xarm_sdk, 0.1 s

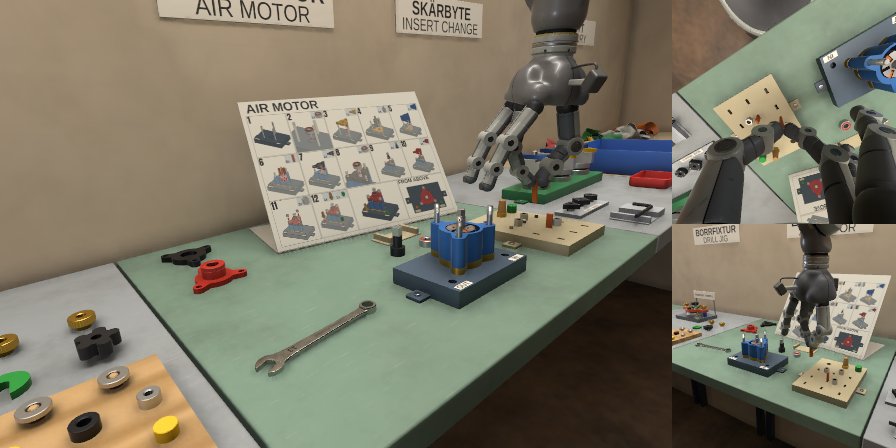R 491 -224 120, 5 5 -100, 53 85 7, 0, tips 0 -13 175, 30 95 176, 0 9 178, -30 94 177. Base. Camera 180 424 250, 76 -58 -28, -62 -78 -7
arm.set_servo_cartesian([490.9, -223.6, 120.3, 176.2, 0.9, 148.0])
arm.set_gripper_position(0)
arm.move_thumb(0.0, -12.6, 175.1)
arm.move_index(30.3, 95.0, 176.4)
arm.move_middle(0.0, 8.7, 178.0)
arm.move_ring(-30.3, 94.2, 176.5)
base.move(0.0, 0.0, 0.0)

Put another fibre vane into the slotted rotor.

arm.set_servo_cartesian([492.5, -181.2, 133.5, 176.2, 0.9, 131.9])
arm.move_thumb(0.0, -0.9, 169.7)
arm.move_index(30.3, 94.8, 176.5)
arm.move_middle(0.0, -11.2, 168.1)
arm.move_ring(-30.3, 94.7, 176.6)
